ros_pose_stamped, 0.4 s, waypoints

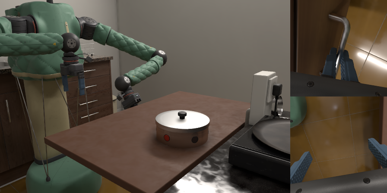R 587 -223 892, 0 0 -100, 100 3 0, 110. L 685 97 695, 57 0 -82, -82 0 -57, 10. Base. Camera 1535 -809 1146, -64 72 -26, 75 66 -2
right_pose: {position: {x: 0.5874, y: -0.2227, z: 0.8924}, orientation: {x: 0.695, y: 0.719, z: -0.002, w: 0.001}}
right_gripper: {position: 0.1100}
left_pose: {position: {x: 0.6855, y: 0.0972, z: 0.6948}, orientation: {x: -0.675, y: 0.675, z: -0.211, w: 0.210}}
left_gripper: {position: 0.0098}
base: {forward: 0.0000, left: 0.0000, turn_left: 0.000}

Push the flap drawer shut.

right_pose: {position: {x: 0.5874, y: -0.2227, z: 0.8923}, orientation: {x: 0.695, y: 0.719, z: -0.002, w: 0.001}}
left_pose: {position: {x: 0.6984, y: 0.0939, z: 0.6953}, orientation: {x: -0.669, y: 0.679, z: -0.215, w: 0.212}}
left_gripper: {position: 0.0070}
base: {forward: -0.0002, left: 0.0000, turn_left: 0.000}
